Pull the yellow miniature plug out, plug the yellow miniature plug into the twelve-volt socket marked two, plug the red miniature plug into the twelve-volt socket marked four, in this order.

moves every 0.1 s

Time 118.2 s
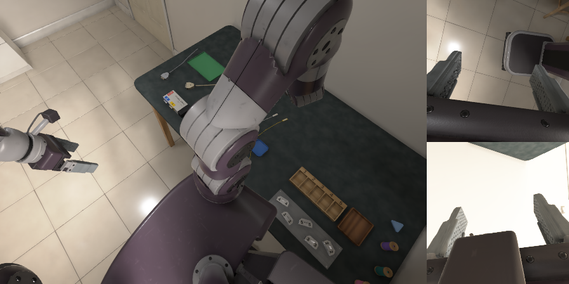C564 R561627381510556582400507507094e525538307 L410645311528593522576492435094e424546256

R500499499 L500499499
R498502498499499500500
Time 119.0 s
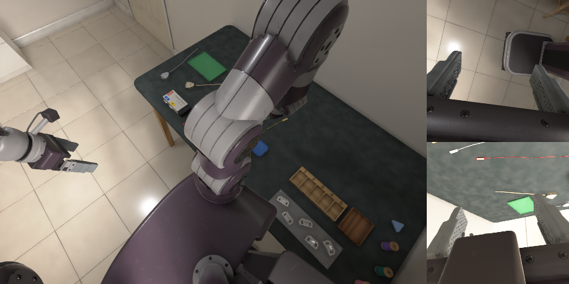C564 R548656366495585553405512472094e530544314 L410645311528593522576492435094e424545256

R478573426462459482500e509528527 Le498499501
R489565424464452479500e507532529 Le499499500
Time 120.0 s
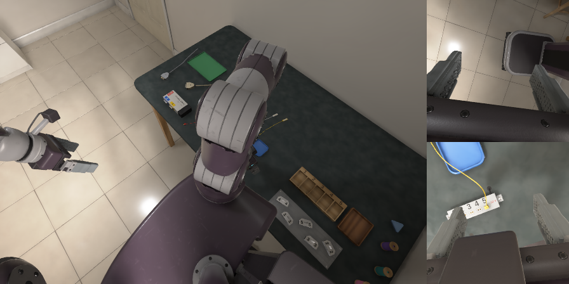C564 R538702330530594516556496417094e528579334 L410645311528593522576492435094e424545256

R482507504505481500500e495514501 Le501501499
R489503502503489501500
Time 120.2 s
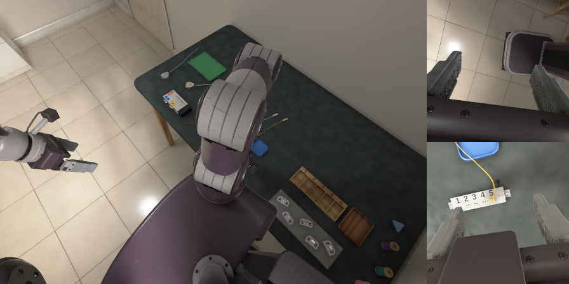C564 R535703331528593522565499424094e526582335 L410644311528593522576492435094e424545256

hold
hold
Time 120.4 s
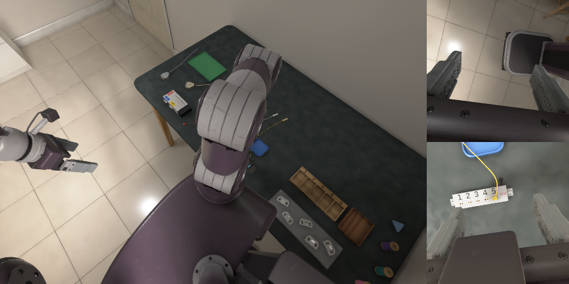C564 R534703331527593523567499425094e526582335 L410645311528593522576492435094e424545256

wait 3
R500499498
hold
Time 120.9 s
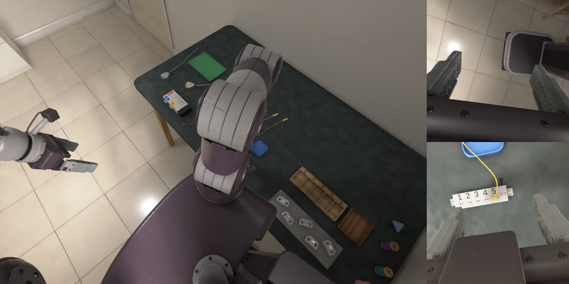C564 R535703331527594523566500425094e527582335 L410645311528593522576492435094e424545256

hold
R501503501501500500460
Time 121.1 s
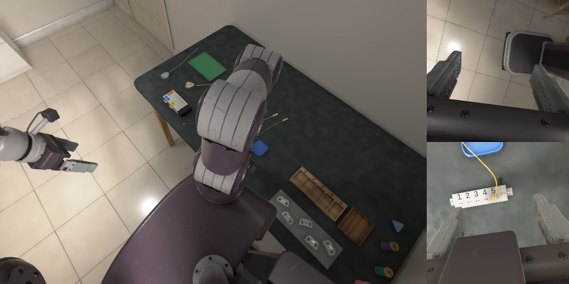C564 R534703331527594523566500425094e527582335 L410645311528593522576492435094e424545256

R502508504501500500460e503510508
R503513506500500500460e505516513
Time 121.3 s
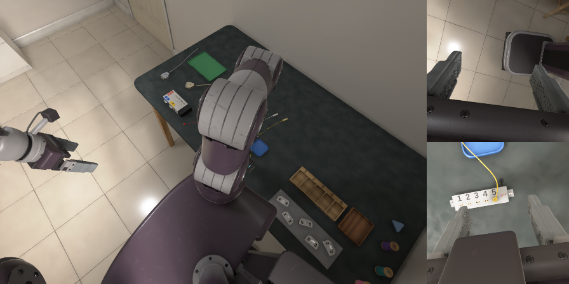C563 R535704332527593524566500425079e527584336 L410645311528593522576492435094e424545256

R504516508500500500464
R504516507
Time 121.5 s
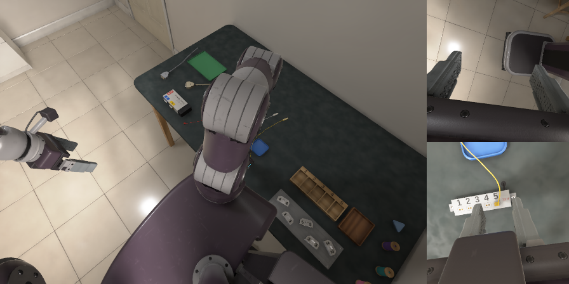C564 R536707334527593524566500425028e528587338 L410644311528593522576492435094e424545255

R504515506
R503512503
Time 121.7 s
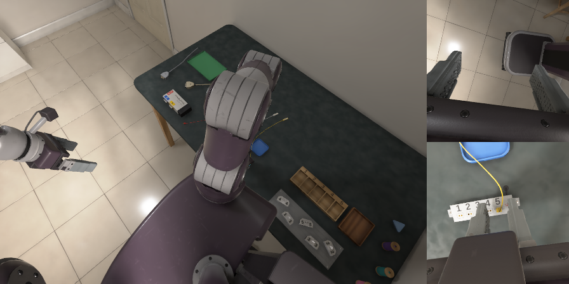C564 R536711335527593524566500425028e529590339 L410644311528593522576492435094e424545255

R502509502
R502505501
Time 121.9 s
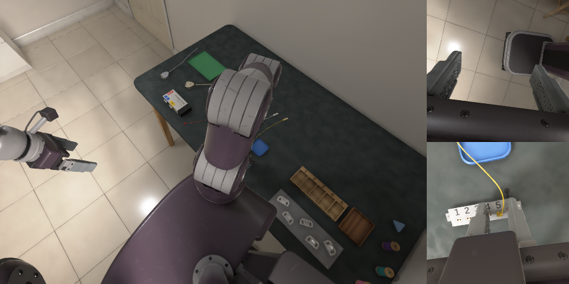C564 R537713336527593524566500425028e530593340 L410644311528593522576492435094e424545255

R501502500
hold
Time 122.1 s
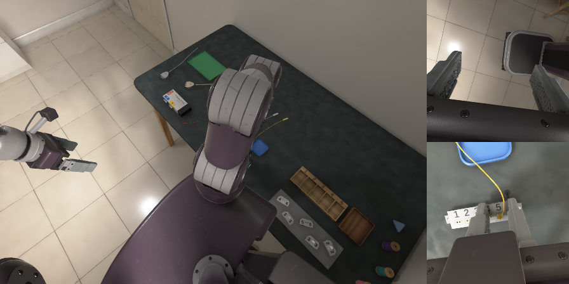C564 R537714336527593524566500425028e530593340 L410644311528593522576492435094e424545255

R500500499
R500500499501500500472
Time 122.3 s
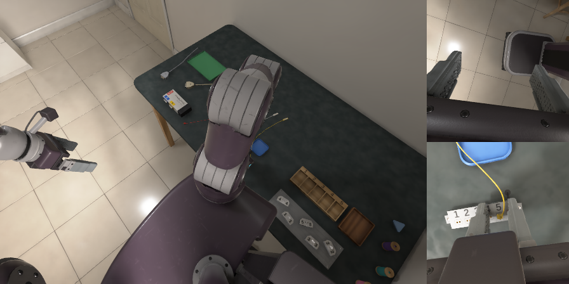C564 R537714336527593524566500425028e530593340 L410644311528593522576492435094e424545255

hold
hold
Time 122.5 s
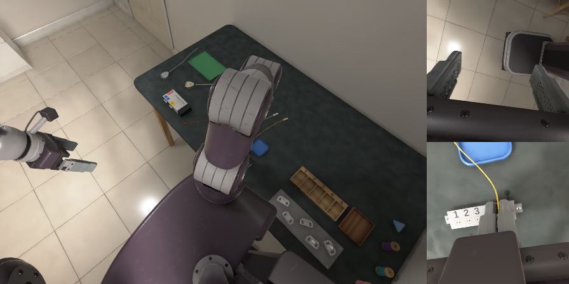C564 R537714336527593524566501425007e530594340 L410644311528593522576492435094e424545255

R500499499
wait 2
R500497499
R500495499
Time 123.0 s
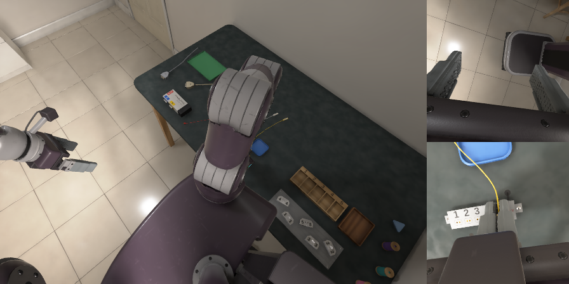C564 R537714336527593524566501425007e530593339 L410644311528593522576492435094e424545255

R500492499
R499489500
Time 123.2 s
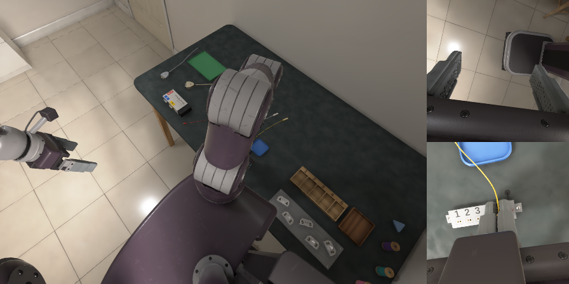C564 R537712336527593524566501425007e530592339 L410644311528593522576492435094e424545255

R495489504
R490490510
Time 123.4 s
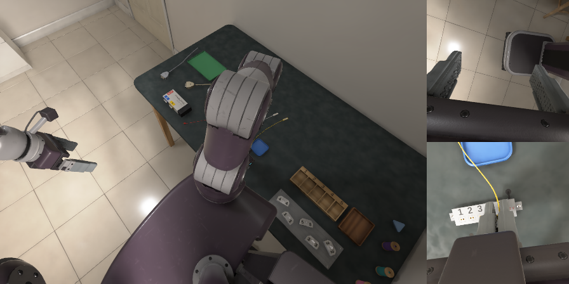C564 R537710337527593525566501425008e528590340 L410644311528593522576492435094e424545255

R486494516
R483498518
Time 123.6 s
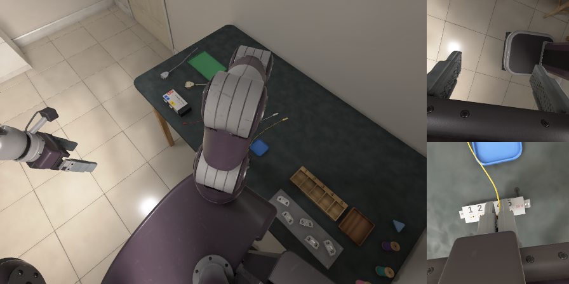C564 R534709340527593524566500425007e523588342 L410644311528593522576492435094e424545255

R485502515
R490504509
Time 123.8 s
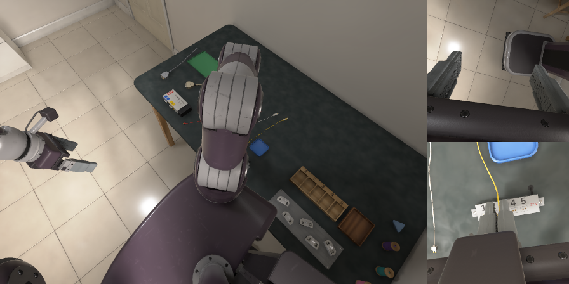C564 R531709344527593524566500425007e517588344 L410644311528593522576492435094e424545255

R495504504
R499503501
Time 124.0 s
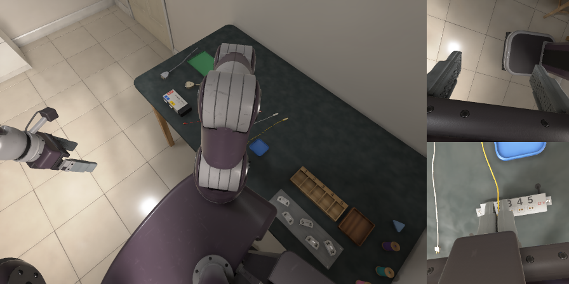C564 R530710345527593524566500425007e516589345 L410644311528593522576492435094e424545255

hold
hold
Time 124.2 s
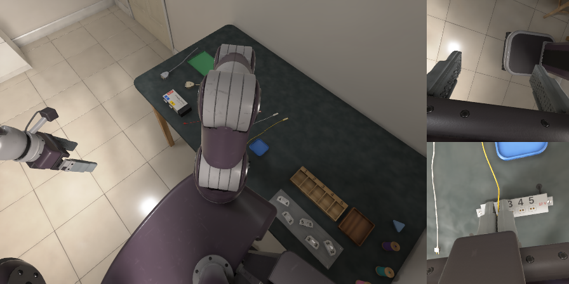C564 R529711345527593524566500425007e516589345 L410644311528593522576492435094e424545255

hold
R500500498500499500500
R500501498499499501500
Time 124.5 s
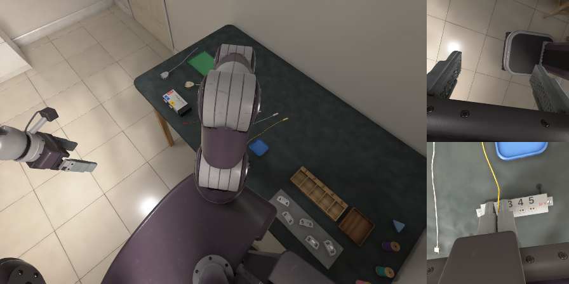C564 R529711345527593524567500426007e516589345 L410644311528593522576492435094e424545255

R501503498499499501500
R501504499
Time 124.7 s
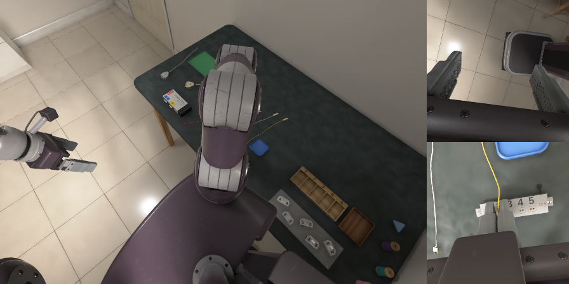C564 R530712345526594524567500426007e517590345 L410644311528593522576492435094e424545255

R500503498
R500502498
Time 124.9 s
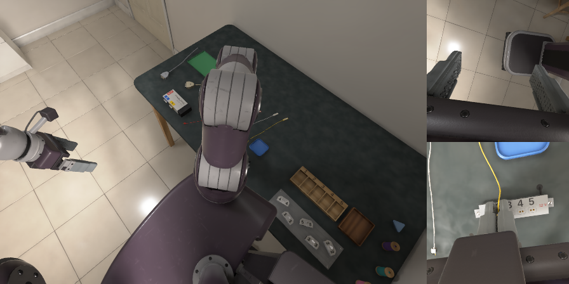C564 R530712345526594524567500426007e517591345 L410644311528593522576492435094e424545255

hold
R499501499
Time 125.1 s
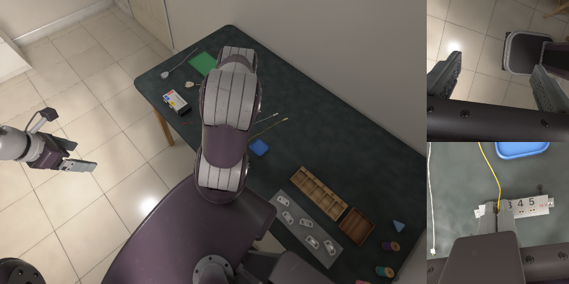C564 R530713345526594524567500426007e517591345 L410644311528593522576492435094e424545255

R499502499
R500503499
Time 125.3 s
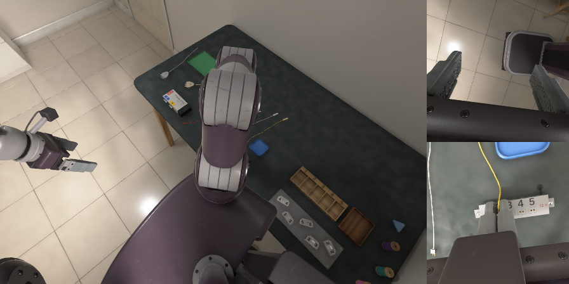C564 R529713345526594524567500426007e517591345 L410644311528593522576492435094e424545255

R500504498
R500504498
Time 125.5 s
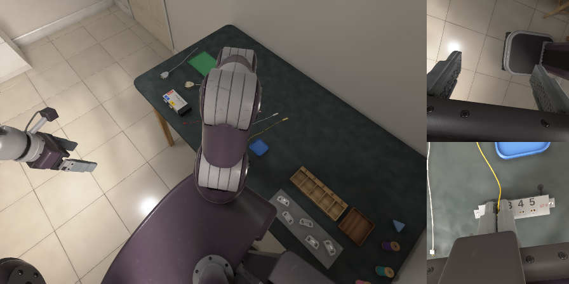C563 R530713345526594524567500426007e517592346 L410644311528593522576492435094e424545255

hold
hold
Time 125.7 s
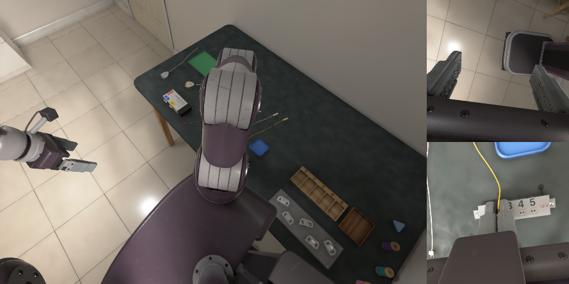C564 R530714345526594524567500426007e517592345 L410644311528593522576492435094e424545255

hold
hold
R500499499500500500500
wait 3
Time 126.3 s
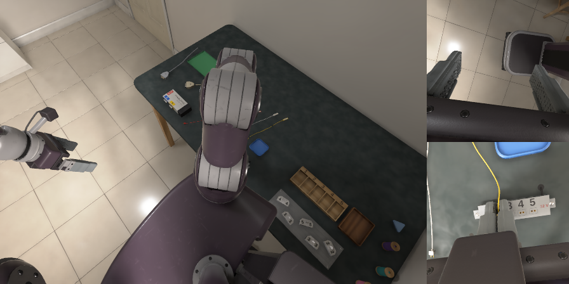C564 R530714345526594524567500426007e517592345 L410644311528593522576492435094e424545255

R500499499500500500513
hold
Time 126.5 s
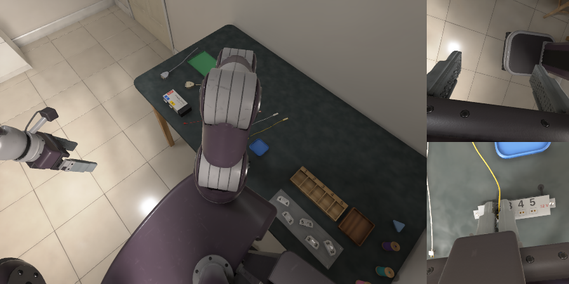C564 R530714345526594524567500426020e517592345 L410644311528593522576492435094e424545255

hold
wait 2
Re502501505
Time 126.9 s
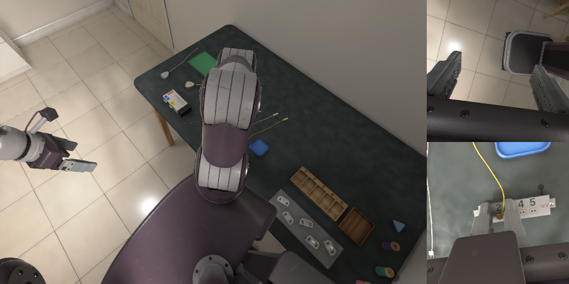C564 R530714345526594524567500426020e517592345 L410644311528593522576492435094e424545255

Re503503511 Le499499501
R500497498500501501500e503501511 Le500501500
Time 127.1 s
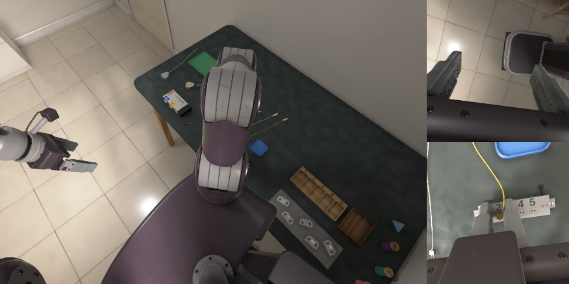C564 R530714345526594524567500426020e517593348 L410644311528593522576492435094e424545256

R498492497501505503500e504493506 Le500502499
R497485497502509505500 L500499498
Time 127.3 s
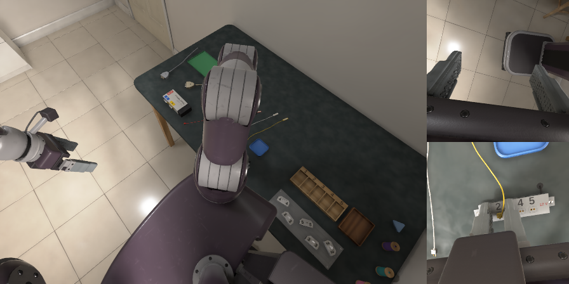C564 R529712344525594523565502424020e518591349 L410644311528593522576492435094e424545255

R495478497502513508500
R493475498502516510500
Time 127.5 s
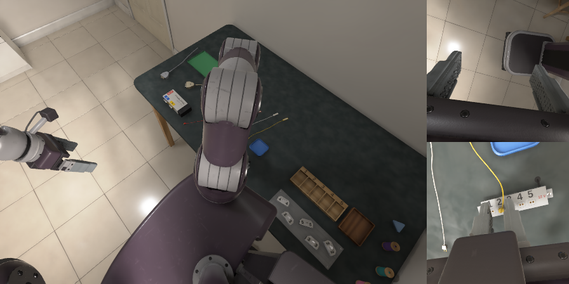C564 R528708344522595522558506419020e519586347 L410644311528593522576492435094e424545255

R489476501501516511500
R482480508500515512500
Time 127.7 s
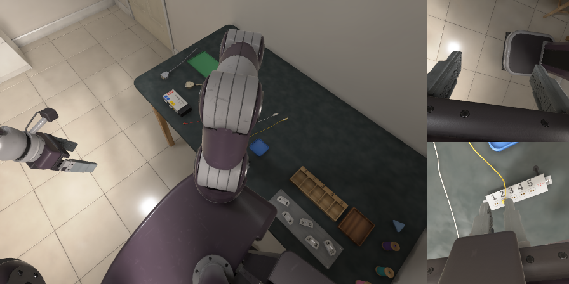C564 R526703345517596521547511412020e519580345 L410644311528593522576492435094e424545255

R471484517499512513500
R461490525497508513500
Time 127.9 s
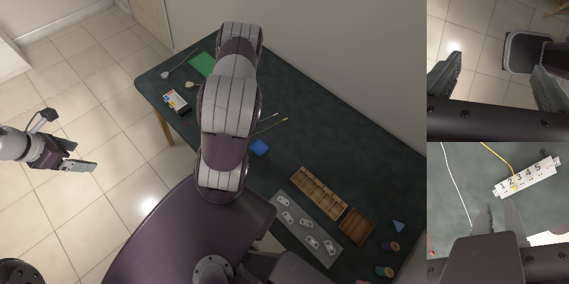C564 R520700348511598519537514408020e516575344 L410644311528593522576492435094e424545255

R455497531496503510500
R454502533496500508500
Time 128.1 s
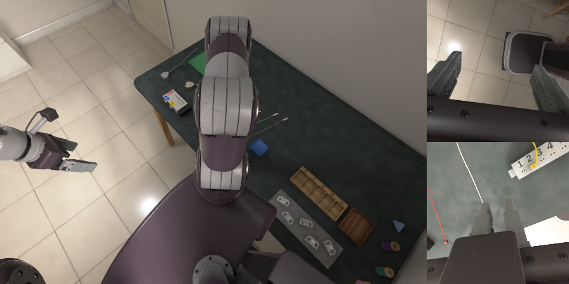C564 R512699354504599516534514407020e509573345 L410644311528593522576492435094e424545255

R454506533496499506500
R455508534496498505500
